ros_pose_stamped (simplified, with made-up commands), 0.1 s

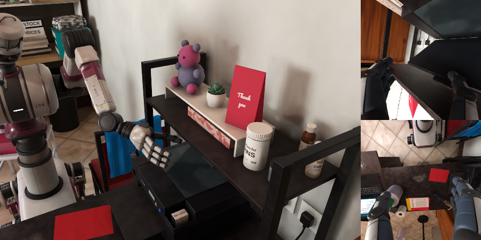R 460 -74 549, 0 0 -100, 0 100 0, 126, tips 0 -75 145, 23 74 147, 0 74 147, -23 74 147. L 727 435 319, 71 65 -28, -69 72 -11, 117, tips 0 69 146, 23 -66 147, 0 -66 147, -23 -66 147. Camera 1443 74 892, -76 42 -50, 48 88 0
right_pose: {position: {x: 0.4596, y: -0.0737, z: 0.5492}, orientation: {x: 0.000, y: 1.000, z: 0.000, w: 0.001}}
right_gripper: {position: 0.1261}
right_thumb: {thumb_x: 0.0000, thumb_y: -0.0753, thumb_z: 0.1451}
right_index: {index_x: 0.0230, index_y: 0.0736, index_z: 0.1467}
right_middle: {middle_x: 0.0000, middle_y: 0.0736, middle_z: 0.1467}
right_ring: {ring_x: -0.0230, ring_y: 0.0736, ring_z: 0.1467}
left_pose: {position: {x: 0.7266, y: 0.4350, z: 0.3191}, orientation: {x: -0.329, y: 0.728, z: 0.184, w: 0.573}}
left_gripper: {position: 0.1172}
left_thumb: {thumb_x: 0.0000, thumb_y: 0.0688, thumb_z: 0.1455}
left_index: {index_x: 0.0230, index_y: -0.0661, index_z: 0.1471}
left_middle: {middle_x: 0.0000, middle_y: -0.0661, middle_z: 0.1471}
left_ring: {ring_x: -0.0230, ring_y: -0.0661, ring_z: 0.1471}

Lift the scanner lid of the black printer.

right_pose: {position: {x: 0.4599, y: -0.0741, z: 0.5489}, orientation: {x: 0.000, y: 1.000, z: 0.000, w: 0.001}}
left_pose: {position: {x: 0.7210, y: 0.4014, z: 0.3181}, orientation: {x: -0.328, y: 0.730, z: 0.184, w: 0.571}}
left_gripper: {position: 0.1011}
left_thumb: {thumb_x: 0.0000, thumb_y: 0.0601, thumb_z: 0.1454}
left_index: {index_x: 0.0230, index_y: -0.0554, index_z: 0.1470}
left_middle: {middle_x: 0.0000, middle_y: -0.0554, middle_z: 0.1470}
left_ring: {ring_x: -0.0230, ring_y: -0.0554, ring_z: 0.1470}
